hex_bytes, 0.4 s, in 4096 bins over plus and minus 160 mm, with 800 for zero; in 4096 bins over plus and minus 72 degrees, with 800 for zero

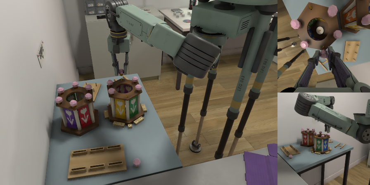R -78 438 770, 0 100 0, -100 0 8, 23. Base. Camera 617, 0 59 81, 100 1 0

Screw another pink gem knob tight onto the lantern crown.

83E7FC833800800800FFF800800800
